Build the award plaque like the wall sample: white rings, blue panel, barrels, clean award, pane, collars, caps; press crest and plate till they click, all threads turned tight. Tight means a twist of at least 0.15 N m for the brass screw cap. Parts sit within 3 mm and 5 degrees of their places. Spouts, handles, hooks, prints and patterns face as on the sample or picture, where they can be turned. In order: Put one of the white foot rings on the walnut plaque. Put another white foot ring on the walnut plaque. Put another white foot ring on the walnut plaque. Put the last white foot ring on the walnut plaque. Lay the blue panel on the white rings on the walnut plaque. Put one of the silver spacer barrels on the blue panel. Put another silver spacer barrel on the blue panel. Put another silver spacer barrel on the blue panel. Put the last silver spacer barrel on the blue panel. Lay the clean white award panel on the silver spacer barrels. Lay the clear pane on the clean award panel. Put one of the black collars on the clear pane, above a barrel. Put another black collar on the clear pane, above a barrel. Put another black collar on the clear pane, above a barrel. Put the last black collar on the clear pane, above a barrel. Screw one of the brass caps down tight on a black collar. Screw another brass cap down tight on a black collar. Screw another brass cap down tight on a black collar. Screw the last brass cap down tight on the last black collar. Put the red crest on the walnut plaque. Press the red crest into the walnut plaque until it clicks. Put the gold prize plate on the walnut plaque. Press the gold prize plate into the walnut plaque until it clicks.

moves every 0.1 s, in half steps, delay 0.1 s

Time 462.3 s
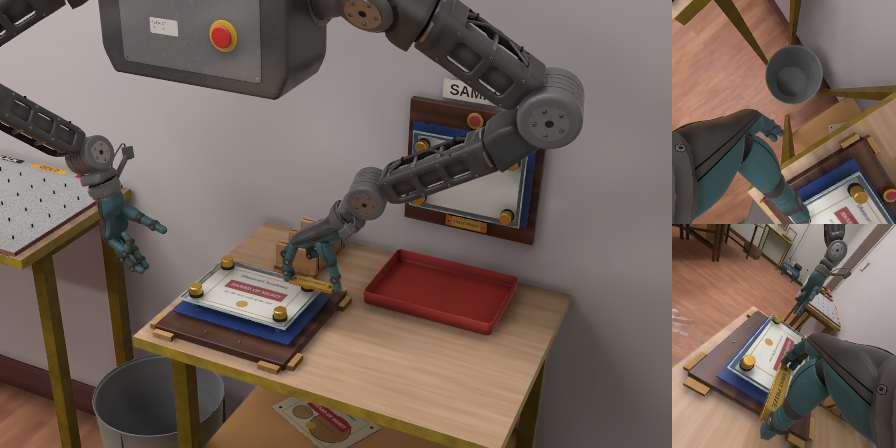C529 R488725612500600499410501545085t515495625i524595626m506595626r490542556e583626579 L410730650579549463545413479096t515512623i524394624m506394625r490459566e332621621

R392500474501498502500
R392504474
R394508473500498500500
R399522474500498500500
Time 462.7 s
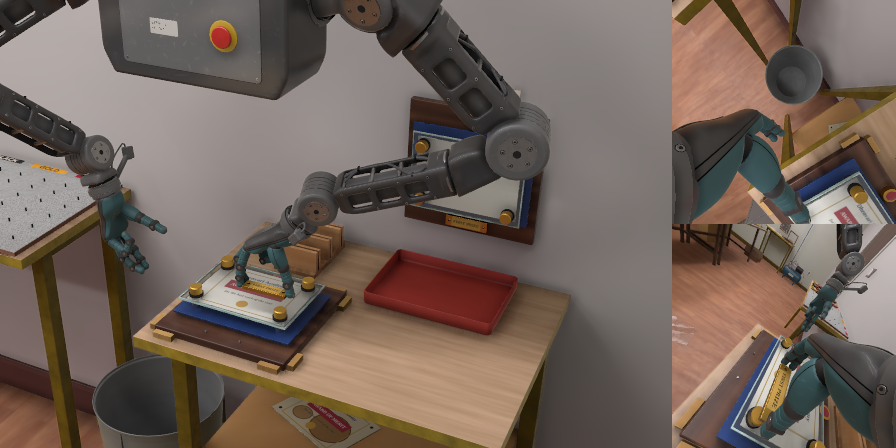C529 R466725606500600500410500544085t515495625i524595626m506595626r490542556e573640580 L410730650579549463545413479096t515512623i524394624m506394625r490459566e332621621

R412534477
R435538484
R460530490e460526508
R482516496e482512509
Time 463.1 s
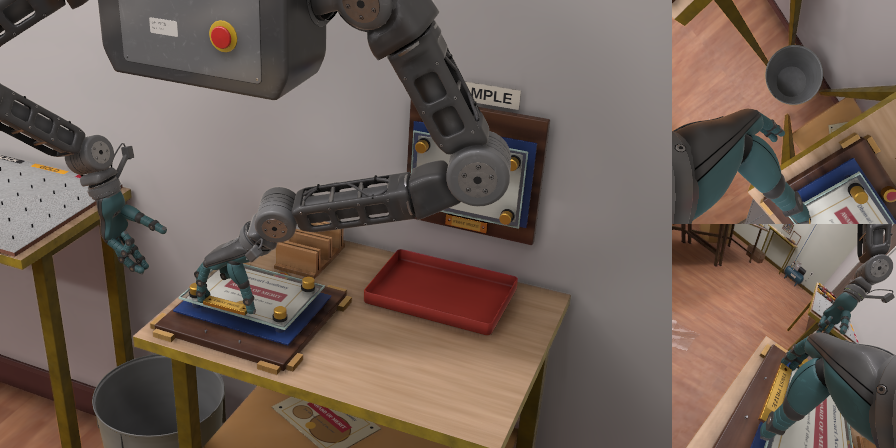C529 R450731602500600500410500543085t515495625i524595626m506595626r490542556e558652579 L410730650579549463545413479096t515512623i524394624m506394625r490459566e332621621

Re494504505
hold
hold
hold
hold
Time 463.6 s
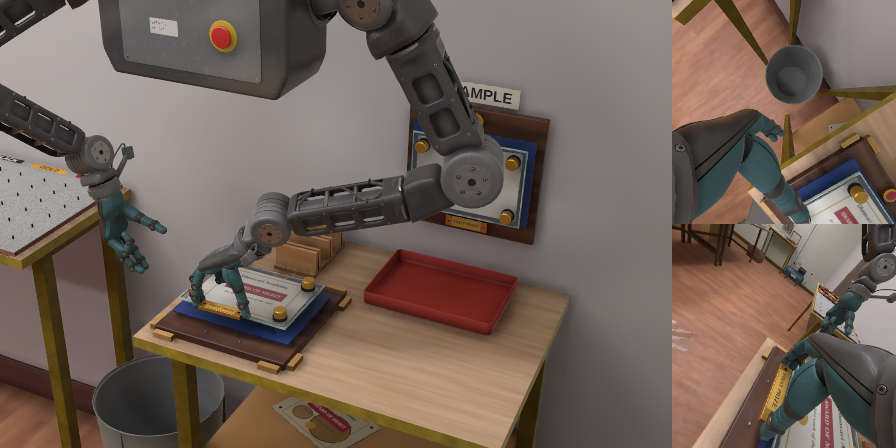C529 R449732602500600500410500543085t515495625i524595626m506595626r490542556e556653580 L410730650579549463545413479096t515512623i524394624m506394625r490459566e332621621

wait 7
R500514497
R501530494503500500500
R500544490
R500546490504500502500
